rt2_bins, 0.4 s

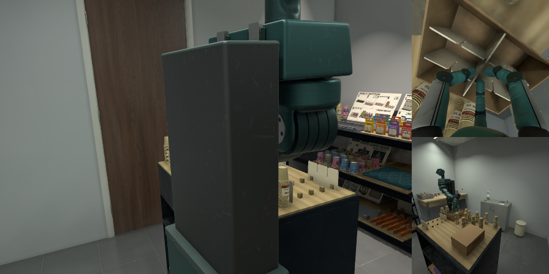R 293 545 123, 7 1 -100, -99 8 -7, 22, tips 0 -19 153, 17 10 153, -17 10 153. Base. Camera -353 -398 534, 47 85 -22, 87 -49 -5

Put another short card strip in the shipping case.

0 160 111 139 127 129 128 207 128 126 128 130 130 128 125 129 128 128 128 128
